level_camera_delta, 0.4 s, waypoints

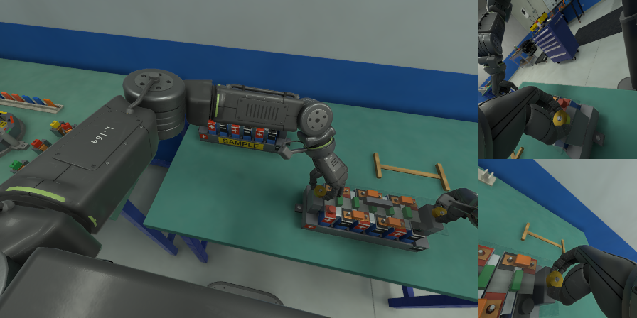R 470 488 186, -1 100 0, 65 1 76, 20, tips 9 23 104, 21 54 104, 6 57 104, -9 34 51, -18 34 46. L 202 488 246, 0 100 1, -70 0 72, 20, tips 17 -24 104, 19 -58 106, 5 -55 105, -9 -34 52, -17 -33 47. Base. Head 12 55. Camera 1468, 0 82 57, 100 0 0

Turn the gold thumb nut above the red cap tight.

R502499500501533499484t508532486i497488495m498484494r500500497l500500498 L499499498499533500484t497469486i498521493m500514494r500500498l500500497 B500500500 E501500
